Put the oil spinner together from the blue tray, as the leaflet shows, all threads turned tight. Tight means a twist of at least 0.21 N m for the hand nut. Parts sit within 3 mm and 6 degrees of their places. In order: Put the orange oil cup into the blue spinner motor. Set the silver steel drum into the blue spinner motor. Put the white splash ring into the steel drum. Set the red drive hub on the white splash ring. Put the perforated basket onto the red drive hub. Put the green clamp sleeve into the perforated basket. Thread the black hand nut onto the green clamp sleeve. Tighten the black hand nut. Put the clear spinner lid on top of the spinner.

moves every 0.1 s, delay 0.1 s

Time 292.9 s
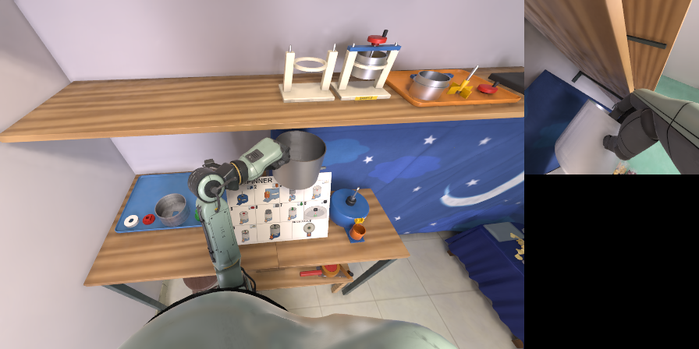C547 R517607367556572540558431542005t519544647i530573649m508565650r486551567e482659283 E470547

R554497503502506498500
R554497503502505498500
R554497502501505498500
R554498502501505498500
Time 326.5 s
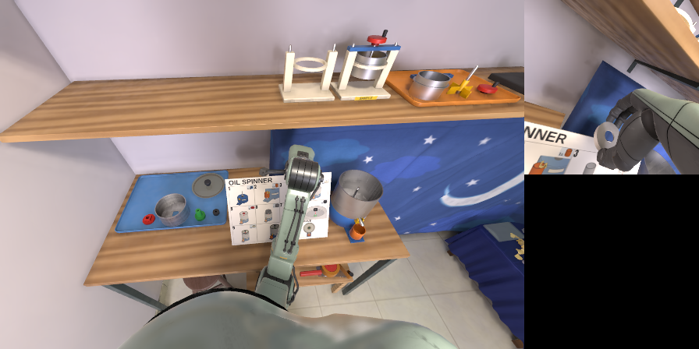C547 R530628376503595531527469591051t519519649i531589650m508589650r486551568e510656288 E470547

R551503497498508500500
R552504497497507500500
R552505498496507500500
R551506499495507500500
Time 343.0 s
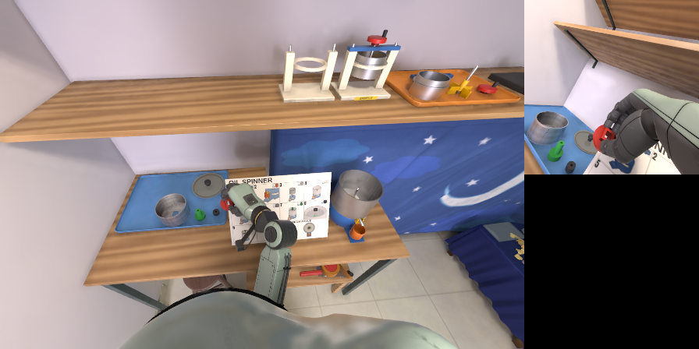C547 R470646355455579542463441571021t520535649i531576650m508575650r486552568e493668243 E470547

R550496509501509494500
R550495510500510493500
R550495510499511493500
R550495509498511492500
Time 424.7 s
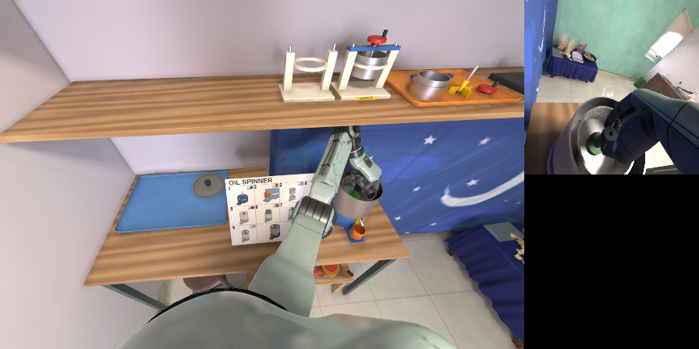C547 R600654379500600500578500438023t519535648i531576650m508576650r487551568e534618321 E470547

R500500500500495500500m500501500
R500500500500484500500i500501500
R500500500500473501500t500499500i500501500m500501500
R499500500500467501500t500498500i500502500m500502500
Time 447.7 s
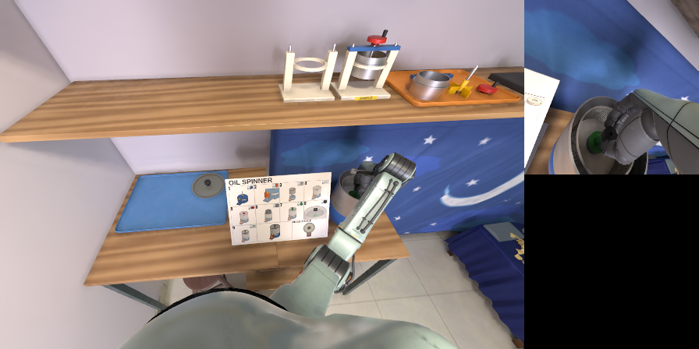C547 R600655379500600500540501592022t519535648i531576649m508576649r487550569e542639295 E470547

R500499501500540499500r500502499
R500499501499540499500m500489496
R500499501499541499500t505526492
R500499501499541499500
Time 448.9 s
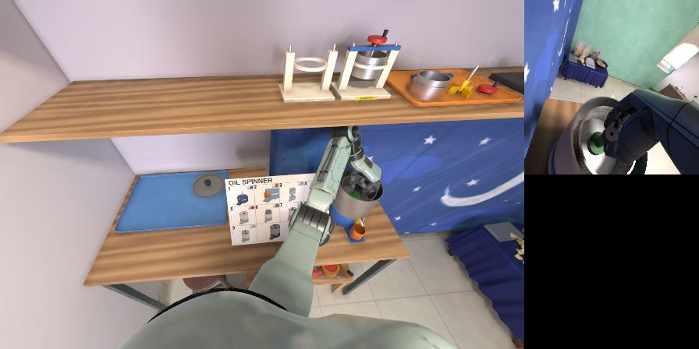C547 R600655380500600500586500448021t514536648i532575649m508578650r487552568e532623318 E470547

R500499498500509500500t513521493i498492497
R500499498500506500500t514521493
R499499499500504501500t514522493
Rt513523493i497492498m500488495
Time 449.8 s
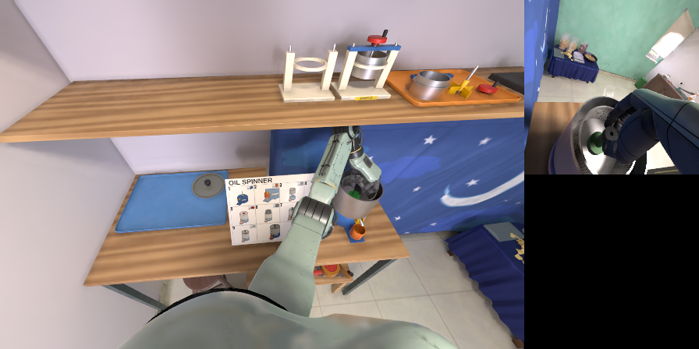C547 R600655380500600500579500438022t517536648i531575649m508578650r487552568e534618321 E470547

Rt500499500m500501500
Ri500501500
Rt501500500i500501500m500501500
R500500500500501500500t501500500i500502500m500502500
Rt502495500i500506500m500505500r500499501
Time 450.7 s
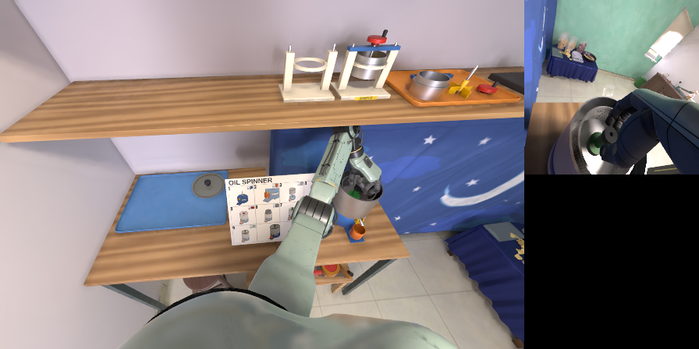C547 R600655380500600500578500437038t518527648i531584649m508585650r487550571e534617322 E470547

Rr500498505
Ri500501501m500501500r500499504
R499497500498497498500t500498501i500503501m500503500
R498493500496494495500t500498500
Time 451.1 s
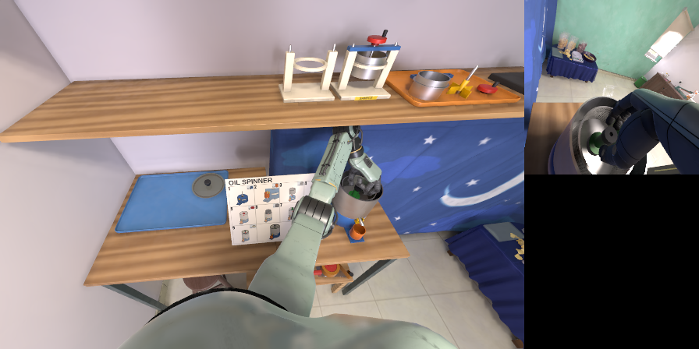C547 R600655380500600500578500437041t519526648i531586650m508586650r487548579e534617322 E470547

R498490501495491492500
R498489501494489489500
R496487503496488488500
R494487505499487488500
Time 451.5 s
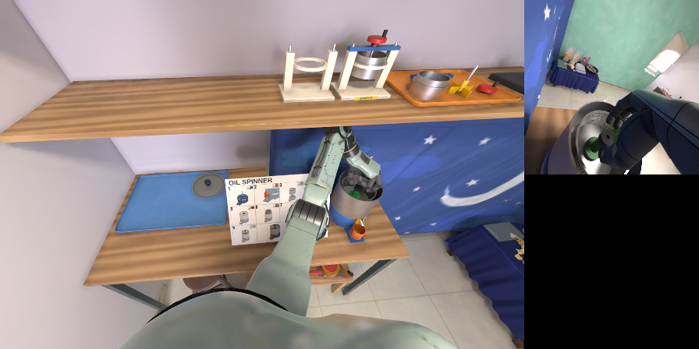C547 R600651380512599493585486448046t519524648i531589650m508589650r487549579e529622321 E470547

R492487508502487489500
R490486510505488489500
R488485514508488490500
R486485517510488492500
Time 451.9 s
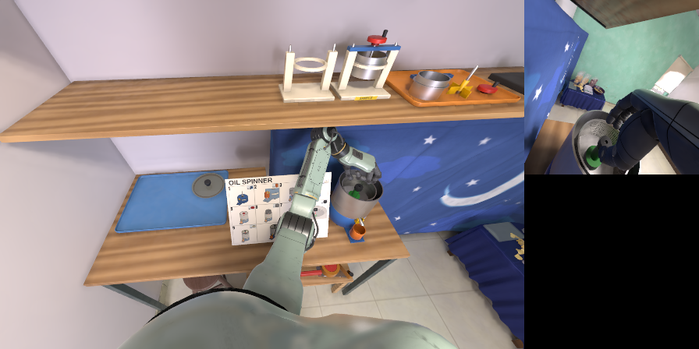C547 R597644384530596500589472465046t519524648i531589650m508589650r487549579e522631316 E470547

R482485521511488494500
R478485525512488495500
R472486526512488495500
R465488525511488496500
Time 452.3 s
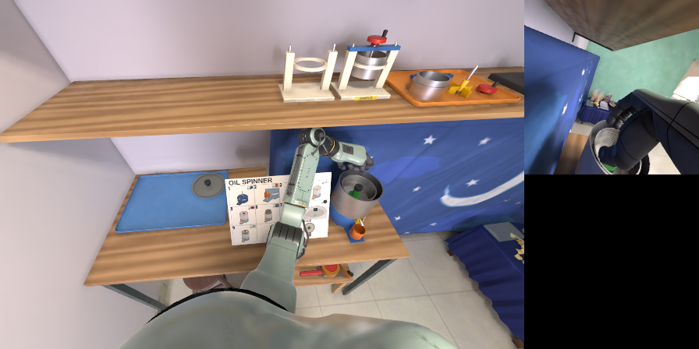C547 R590637394537590521592468477046t519524648i531589650m508589650r487549579e516637313 E470547

R459490520508490497500
R455491514506492497500
R453493509504493497500
R452495505501494497500
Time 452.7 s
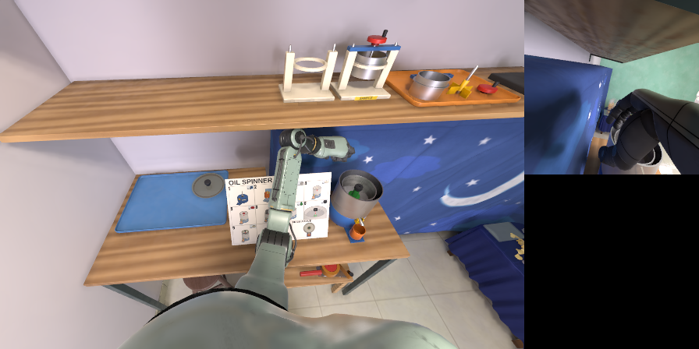C547 R572632404538584538593465487046t519524648i531589650m508589650r487549579e507642310 E470547

R451497502499496497500
R451500501499497498500
R450503500498498499500
R449504500497498499500
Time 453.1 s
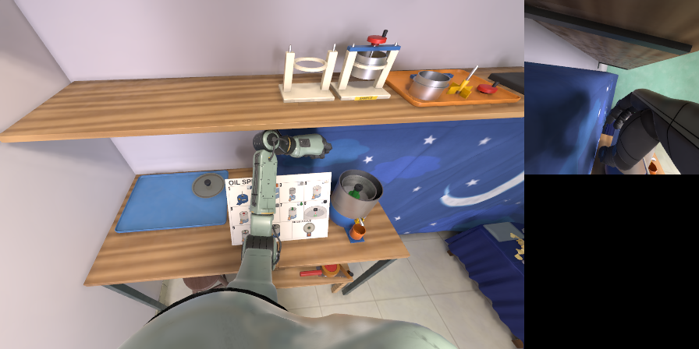C547 R550631405539582541592460493046t519524648i531589650m508589650r487549579e497645308 E470547

R449505500496499499500
R449507500495500500500
R448508501495501500500
R449510502495501499500
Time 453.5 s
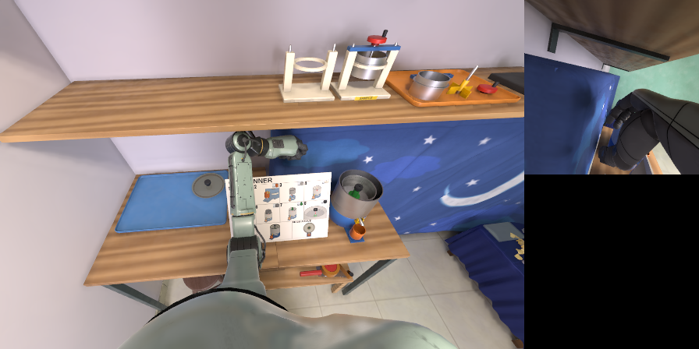C547 R528633405539584537591459497046t519524648i531589650m508589650r487549579e486645308 E470547

R450512505495500499500
R451515508495500500500
R454518511496499500500
R457521516496498501500
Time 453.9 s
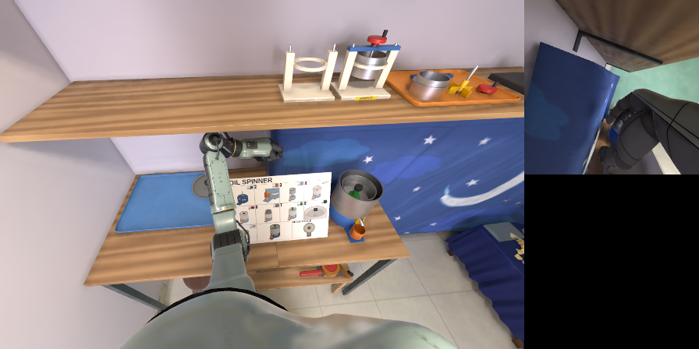C547 R505639407541586531590457499046t519524648i531589650m508589650r487549579e475641311 E470547

R459524519496498502500
R461526521497498503500
R462527519499495504500
R463527515501491506500
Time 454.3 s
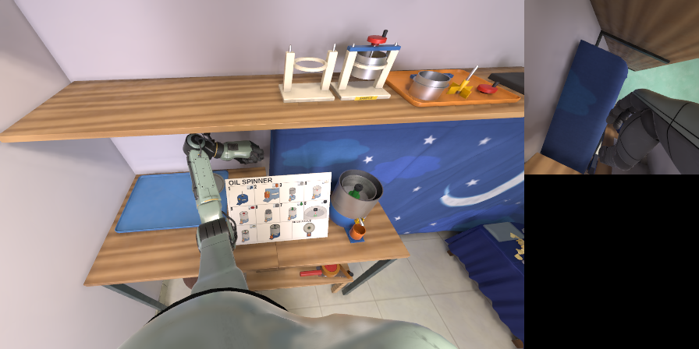C547 R487649415540588527591458503046t519524648i531589650m508589650r487549579e466633316 E470547

R465526508503488507500
R469522502505486508500
R474518499506485509500
R478516497507484509500
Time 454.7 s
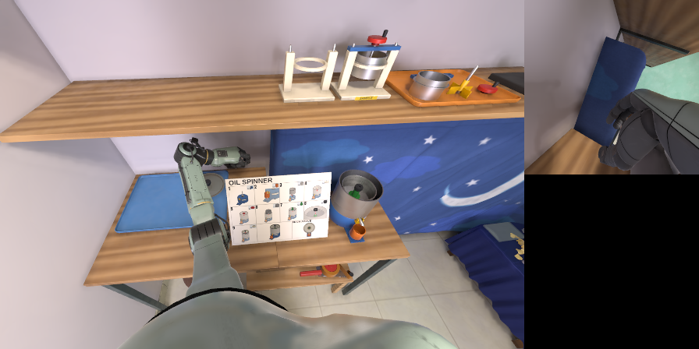C547 R471661420527590535593466516046t519524648i531589650m508589650r487549579e462635312 E470547

R479515495507484509500
R480515494506485509500
R481514494506486510500
R481514495506486511500
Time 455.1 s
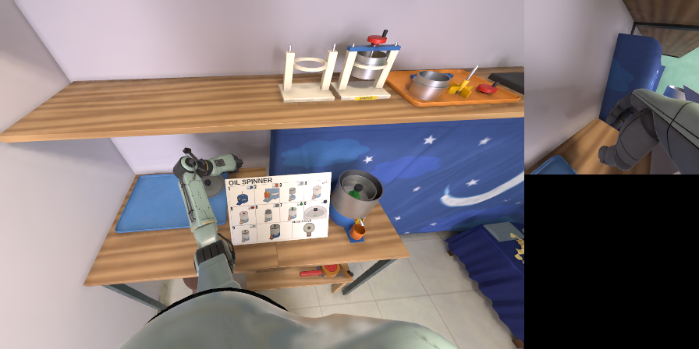C547 R461667419508588546591475533046t519524648i531589650m508589650r487549579e466646301 E470547

R481515495506486511500
R481515495505487511500
R481516495505487511500
R480517496504487512500
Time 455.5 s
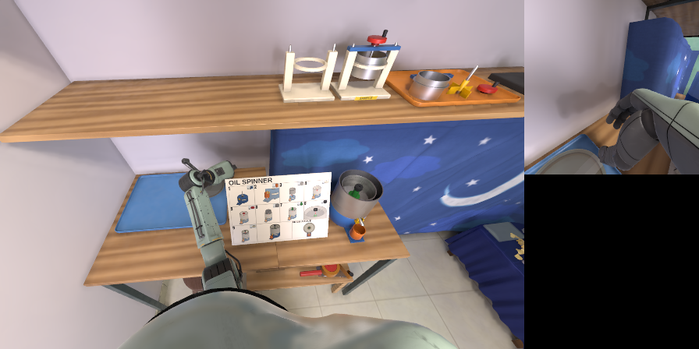C547 R450674417481582553584486552046t519524648i531589650m508589650r487549579e471654291 E470547

R479520498503487512500
R479522500503488511500
R483520500502491509500
R489514501501494506500
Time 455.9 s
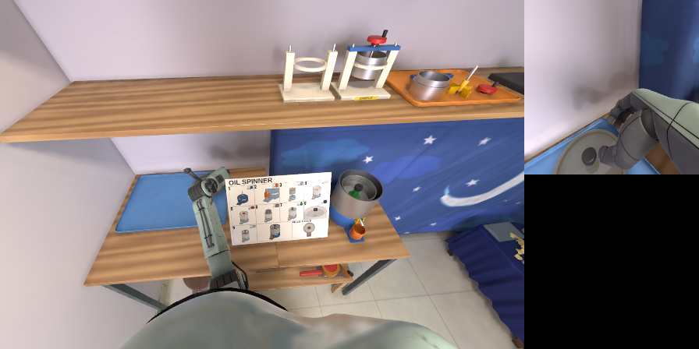C547 R441681416459575552576496565046t519524648i531589650m508589650r487549579e476658285 E470547

R495508501501497503500
hold
R500500500
R500500500
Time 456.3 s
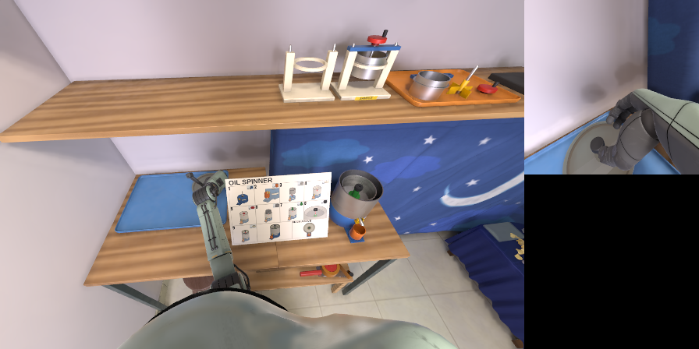C547 R436686416450571550570500571046t519524648i531589650m508589650r487549579e477658284 E470547

hold
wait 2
R497503502
R493507505
R489511507
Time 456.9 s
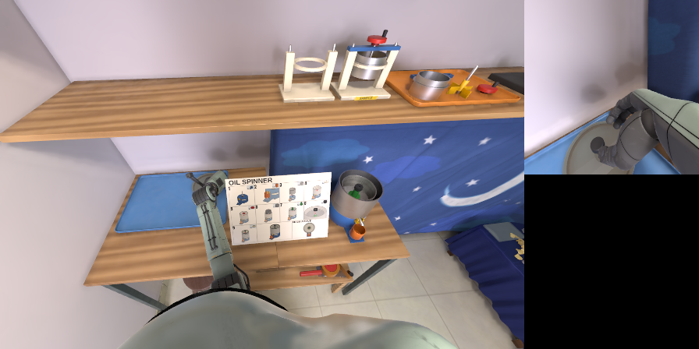C547 R435687416450571550571500571046t519524648i531589650m508589650r487549579e476658284 E470547

R487513508
R489515508
R492515507
R495510506
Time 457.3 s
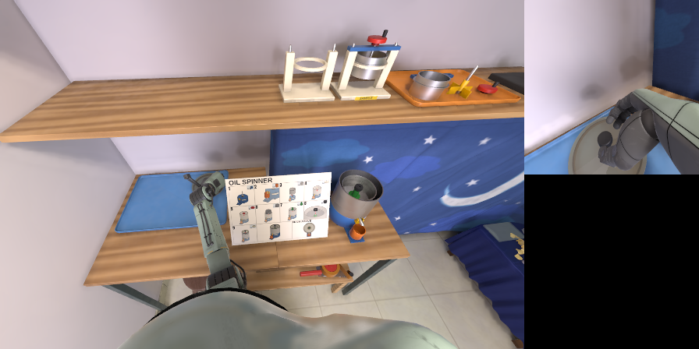C547 R430693419450571550570500571046t519524648i531589650m508589650r487549579e474656288 E470547

R496506504
R498502502
hold
hold
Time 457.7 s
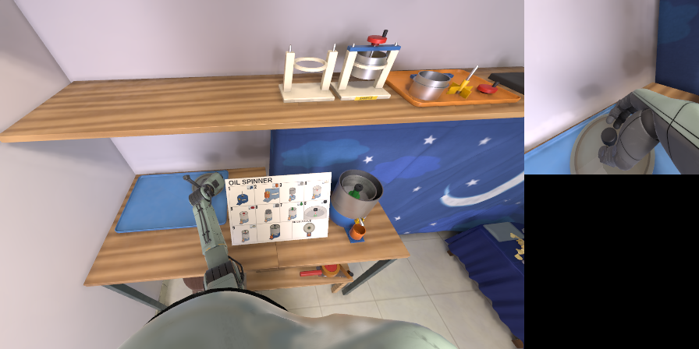C547 R429696421450571550571500571046t519524648i531589650m508589650r487549579e472654290 E470547

R500501500t500503501i500495500m500496500
Rt500505501i500493500m500494500
R500501500t500505500
Rt500506500i500493500m500494500
Rt500506500i500493500m500494500
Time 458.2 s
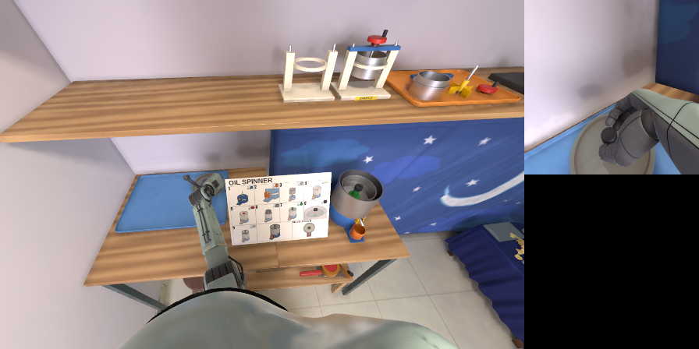C547 R429696422450571550571500571036t519528649i530583650m508584650r487549579e472654290 E470547

Rt500505500i500493500m500494500
Rt500501500i500498500m500494500
Rt500504499i500497499m500498499
Rt501509498i499495498m500498498r500500498
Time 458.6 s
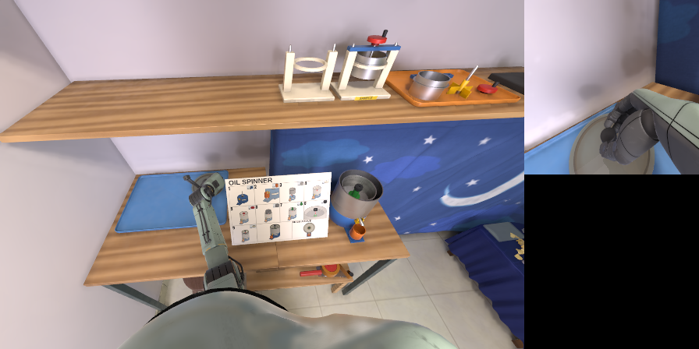C547 R429696422450571550571500571028t519530649i531577651m508578651r487549579e472654290 E470547

Rt501511497r500500496
Rm500497499
Rr500500497
R500498500i500494499r500500497
R500491500r500500497
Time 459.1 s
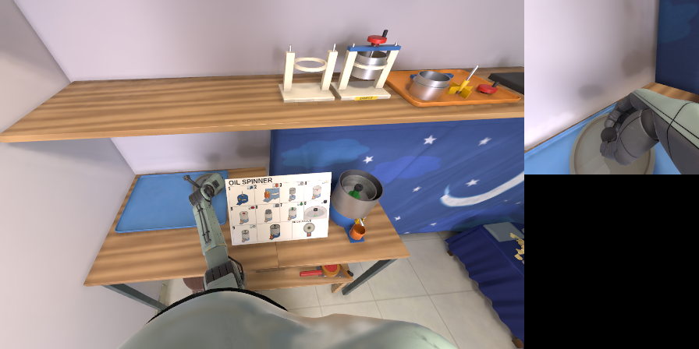C547 R429696421450571550571500571026t519532649i531577650m508579650r487549576e472654290 E470547

R500482499r500500497
R501471498m499496498r500501497
R503462496500502500500r500501497
R505455494500503499500t502510498r500501497
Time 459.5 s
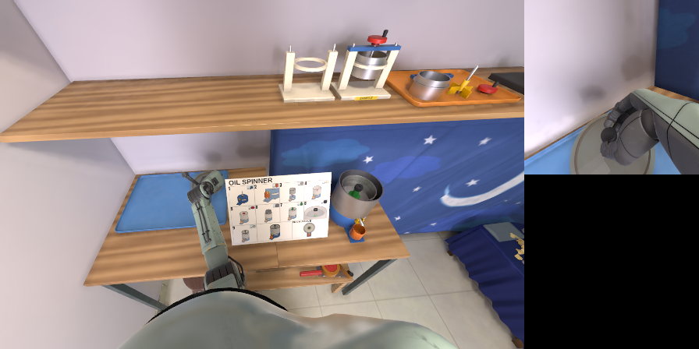C547 R429689421450571550571500571026t519532648i531577651m508579650r487549572e473654290 E470547

R506451492499504499500
R508449491499504499500r500501498
R511449490500504498500
R514450489501503498500
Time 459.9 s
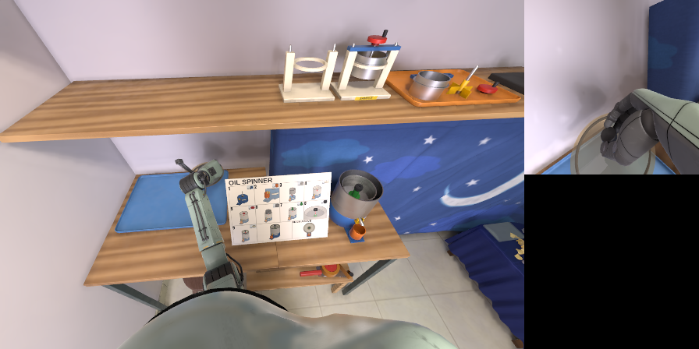C547 R432668418454572552575500567026t519532649i531577651m508578649r487550568e472654290 E470547

R518451489501502498500
R525455489502500498500
R531459489504498499500
R537465487506496500500
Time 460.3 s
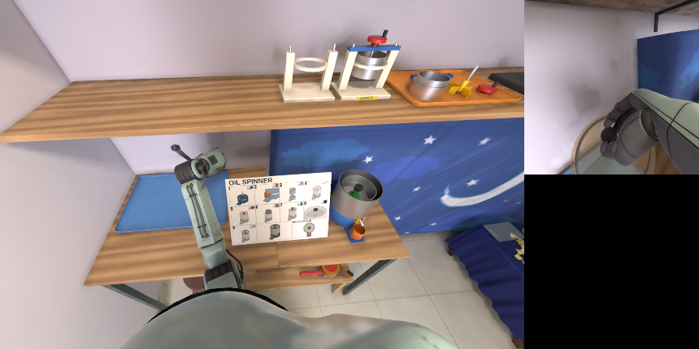C547 R439649413457572555577497564026t519532649i531577651m508578649r487551568e473654291 E470547

R541468485509495501500
R542471483510494502500
R542473481508495501500
R540473479504497501500
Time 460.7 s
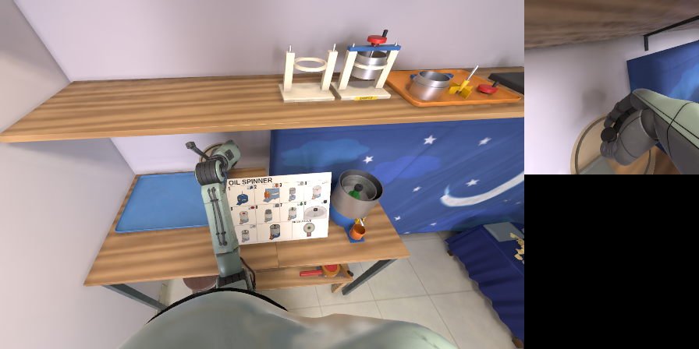C547 R457632406452564560572489569026t519532649i531577651m508578649r487551568e482658286 E470547

R539473478500498501500i498494498m501497499r500501500
R541475479496500501500
R544480481493502501500
R548485485491504501500
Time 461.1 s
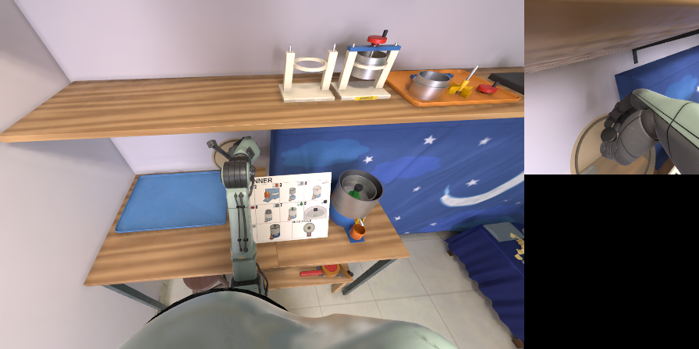C547 R475620397450563559570489571026t519532649i531577650m508578649r487551568e490659286 E470547

R550490488491506500500
R551494490493507500500
R552497491494507500500
R552499491496508500500
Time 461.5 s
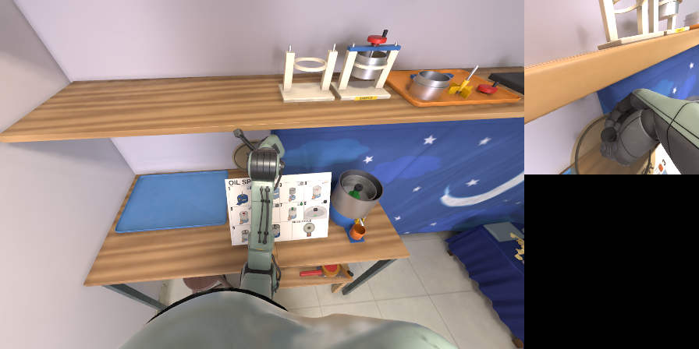C547 R497616390454569556575497566026t519532649i530577650m509578649r487552568e498655293 E470547

R552499491498508500500
R552500492499508500500
R551501492499509500500
R551502492499509500500
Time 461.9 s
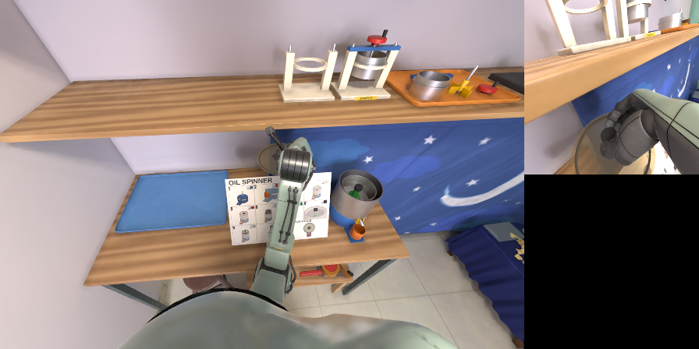C547 R521616386460571558582500557026t519532649i530577650m509578649r487552568e508654293 E470547

R551502492500509500500
R551501492500509500500
R551501493500509499500
R551502493500509499500
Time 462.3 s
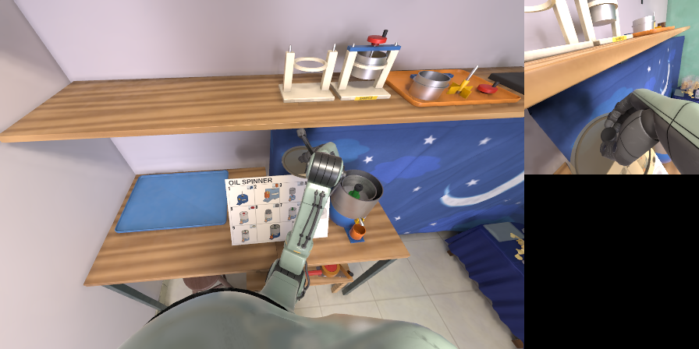C547 R541617383466571562588501547026t519532649i530577650m509578649r487552568e517653291 E470547

R551504492500509500500
R551504492500510501500
R551506493500510501500
R550510494501510501500
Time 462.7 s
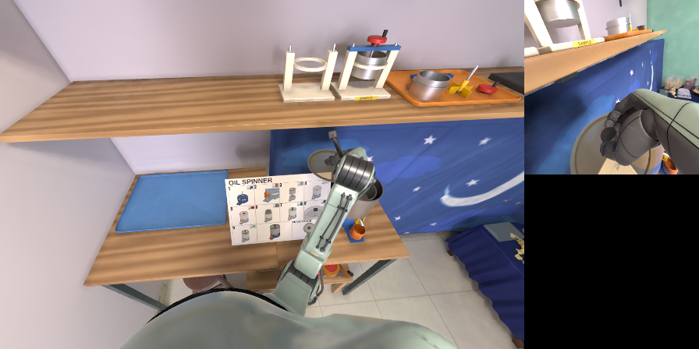C547 R567618380475571566594502533026t519532649i530577650m509578649r487552568e525651289 E470547

R548514495501510500500
R543521496500509500500
R537528498499509499500
R529531501499508498500
